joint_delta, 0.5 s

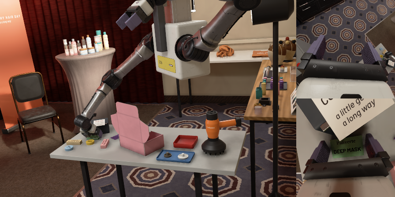R joints 47 37 -87 52 57 -87 -22, 441 -464 25, -43 -48 -77, -75 66 0, 92. L joints 21 128 7 125 -79 48 45, 415 379 753, 82 0 -57, 0 -100 0, 94. Torso joints 529. Base. Camera 822 1564 830, -35 -89 -28, -91 39 -11

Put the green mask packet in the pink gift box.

R509524504546501477512489 L499500500500500499501500 B500500500
